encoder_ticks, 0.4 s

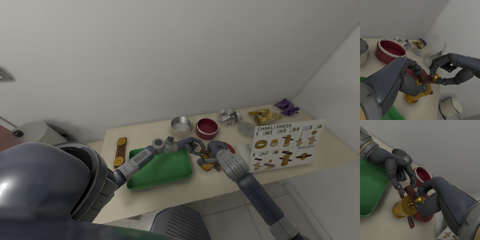R joints 50 27 -97 113 3 -71 37, 424 -26 172, 11 5 -99, 93 34 12, 17, tips 13 31 123, 24 60 124, 5 66 125, -10 42 56, -22 41 51. L joints 85 24 -107 83 108 -42 -16, 434 26 152, -15 -94 -30, -99 16 0, 29, tips 15 -25 125, 23 -69 125, 6 -69 126, -10 -40 66, -21 -39 60. Torso joints 702. Base. Head 20 49. Camera 105 28 761, 62 23 -75, 35 -94 0
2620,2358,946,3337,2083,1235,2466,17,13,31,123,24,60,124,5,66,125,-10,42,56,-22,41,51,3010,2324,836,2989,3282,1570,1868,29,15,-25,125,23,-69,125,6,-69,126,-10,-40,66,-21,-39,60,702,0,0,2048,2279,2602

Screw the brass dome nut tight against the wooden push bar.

2489,2284,1035,3312,1913,1108,2619,2,19,57,113,22,50,121,5,48,118,-10,43,56,-22,42,51,3011,2325,835,2990,3281,1571,1870,27,15,-26,125,24,-67,125,6,-67,125,-10,-40,66,-21,-39,60,702,0,0,2048,2279,2602
